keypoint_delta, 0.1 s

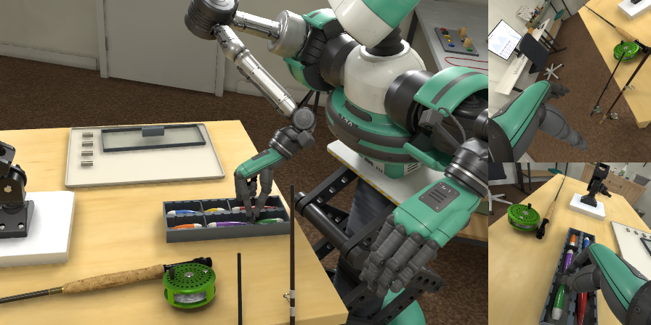R 71 639 864, 3 94 -35, -100 0 -9, 0, tips 15 38 125, 17 51 126, 6 44 64, -10 43 57, -22 41 52. L 258 461 524, 1 100 -1, 88 -1 48, 96, tips 15 12 123, 21 -106 124, 4 -106 125, -13 -107 122, -28 -104 102. Base. Camera 1428, 4 52 86, 100 -9 0

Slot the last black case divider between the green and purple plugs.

R500507501500499497500499497t502509497i501495498m500500500r500499500l500500500 L500500500 B500500500
